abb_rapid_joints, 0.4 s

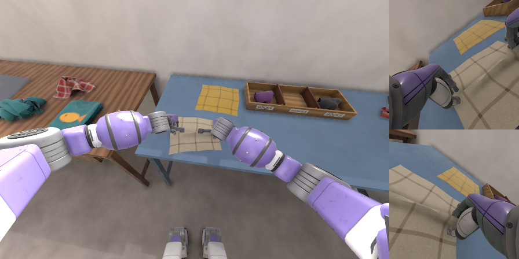R joints 47 26 -56 92 5 -71 67, 509 -109 26, 2 0 -100, 98 -20 2, 19, tips 15 30 125, 21 64 125, 4 64 125, -13 64 122. L joints 71 36 -86 94 23 -57 70, 516 102 49, 1 0 -100, -99 10 -1, 12, tips 15 -33 124, 21 -60 125, 4 -60 125, -13 -61 122. Torso joints 497. Base. Head 0 54. Camera 122 0 600, 59 0 -81, 0 -100 0
T_ROB_R: MoveAbsJ [47.2,26.3,-56.4,91.7,4.8,-71.4,66.9], vmax, fine, tool0;
T_ROB_R: g_MoveTo 19.1;
T_ROB_R: Set_thumb [15.0,29.8,124.6];
T_ROB_R: Set_index [21.0,63.7,125.3];
T_ROB_R: Set_middle [4.4,64.1,125.5];
T_ROB_R: Set_ring [-12.5,64.1,121.7];
T_ROB_L: MoveAbsJ [70.7,36.5,-86.0,94.1,22.8,-57.1,70.3], vmax, fine, tool0;
T_ROB_L: g_MoveTo 11.9;
T_ROB_L: Set_thumb [15.1,-33.3,124.3];
T_ROB_L: Set_index [21.3,-60.3,125.1];
T_ROB_L: Set_middle [3.7,-60.2,124.9];
T_ROB_L: Set_ring [-12.6,-61.4,121.9];
Set_torso [496.6];
Set_base [0.0,0.0,0.0];
Set_head [0.0,54.0];

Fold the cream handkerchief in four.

T_ROB_R: MoveAbsJ [47.0,26.5,-56.4,92.1,4.7,-71.8,67.0], vmax, fine, tool0;
T_ROB_R: g_MoveTo 33.4;
T_ROB_R: Set_thumb [15.0,23.8,124.7];
T_ROB_R: Set_index [21.0,70.3,125.4];
T_ROB_R: Set_middle [4.4,70.8,125.6];
T_ROB_R: Set_ring [-12.6,71.4,121.7];
T_ROB_L: MoveAbsJ [70.3,37.0,-86.0,95.7,22.8,-58.1,70.7], vmax, fine, tool0;
T_ROB_L: g_MoveTo 15.3;
T_ROB_L: Set_thumb [15.1,-31.8,124.3];
T_ROB_L: Set_index [21.3,-62.2,125.1];
T_ROB_L: Set_middle [3.7,-62.1,124.9];
T_ROB_L: Set_ring [-12.6,-63.1,121.9];
Set_base [0.1,-0.3,0.0];
Set_head [-0.1,54.0];
